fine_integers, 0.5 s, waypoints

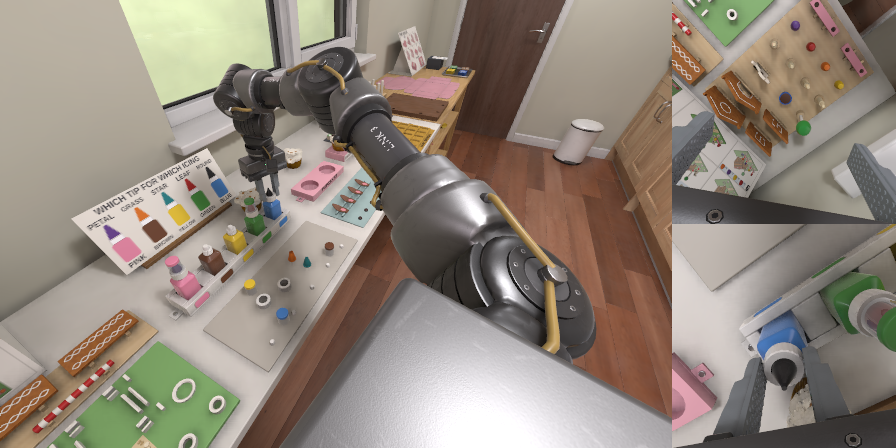R 635 -454 101, 0 -1 -100, 18 98 -1, 31. L 421 320 332, 0 0 -100, -72 69 1, 110. Base. Camera 102 -67 554, 45 -59 -67, -79 -61 0
63548,-45414,10098,2898,31264,-92,3115,42143,32026,33226,12359,-28848,-75,11000,0,0,0

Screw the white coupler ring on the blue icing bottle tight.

63500,-45306,10085,2153,31368,-27,4614,42123,32070,33227,12361,-28848,-70,11000,-3,1,-1
